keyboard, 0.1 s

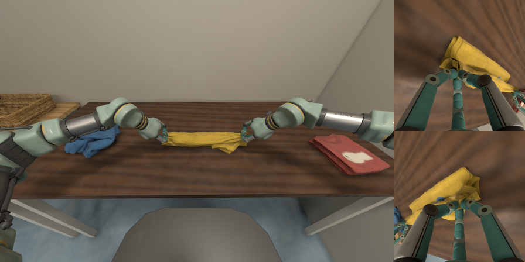R 225 424 460, -36 83 43, 39 55 -74, 1, tips 0 -9 145, 8 5 147, -6 4 145. L -153 425 461, 36 83 43, 39 -55 74, 2, tips 0 5 147, 8 -7 147, -6 -8 145. Base. Head 0 40. Camera 1292, 0 65 76, 100 0 0

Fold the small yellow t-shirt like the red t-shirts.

R> f2 s7 k1 z40 L> f3 s7 k1 z42
